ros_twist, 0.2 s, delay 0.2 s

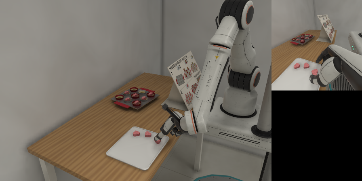R 355 289 930, 63 7 -77, 11 -99 0, 36, tips 21 27 177, 21 106 178, 9 62 105, -14 57 94, -30 55 84. Base. Camera -13 1084 1558, 48 -77 -42, -86 -51 -4

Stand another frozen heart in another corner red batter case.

twist: {linear: {x: 0.001, y: 0.005, z: -0.078}, angular: {x: 0.00, y: 0.00, z: -0.02}}
gripper: {position: 0.026}
thumb: {thumb_x: 0.000, thumb_y: 0.013, thumb_z: 0.000}
index: {index_x: 0.000, index_y: -0.012, index_z: 0.000}
middle: {middle_x: 0.000, middle_y: 0.000, middle_z: 0.000}
ring: {ring_x: 0.000, ring_y: 0.000, ring_z: 0.000}
little: {little_x: 0.000, little_y: 0.000, little_z: 0.000}
cmd_vel: {linear: {x: 0.000, y: 0.000}, angular: {z: 0.00}}
